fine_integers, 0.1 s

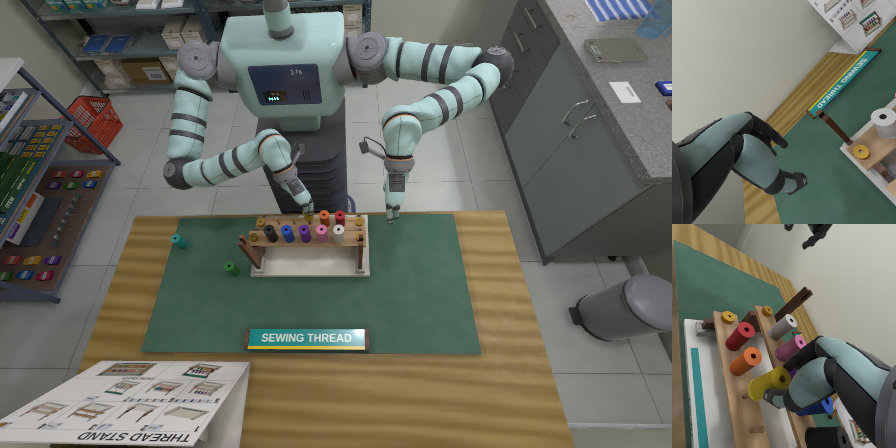R 375 48 169, 0 0 -100, 82 57 0, 13, tips 14 22 104, 12 57 105, 5 38 53. L 447 270 267, 0 -1 -100, -100 0 0, 25, tips 12 -13 104, 12 -65 105, 5 -36 62. Base. Camera 830 178 913, -48 -5 -88, -1 100 -5
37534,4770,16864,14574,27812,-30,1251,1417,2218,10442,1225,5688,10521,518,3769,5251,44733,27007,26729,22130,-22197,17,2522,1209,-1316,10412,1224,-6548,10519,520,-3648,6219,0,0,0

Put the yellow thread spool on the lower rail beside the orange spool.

37552,4632,16666,14570,27812,-34,0,1321,4118,9843,1588,3805,9937,517,3721,5318,44728,27002,26730,22136,-22200,9,2498,1219,-1363,10416,1226,-6548,10517,522,-3673,6152,-6,-4,0
